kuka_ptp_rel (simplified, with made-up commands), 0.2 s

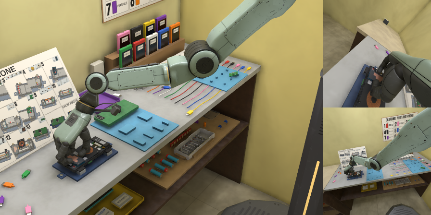R joints -43 39 46 28 -57 -49, 534 555 32, 0 3 -100, 13 99 3, 12, tips 22 34 128, 23 78 131, 8 53 84, -13 49 74. Torso joints 681. Camera -282 1248 874, 48 -70 -52, -82 -57 1

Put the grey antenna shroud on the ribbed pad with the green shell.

PTP_REL {A1 -0.01, A2 -0.18, A3 1.50, A4 -0.41, A5 -1.17, A6 0.76}
GRIP(0.0)
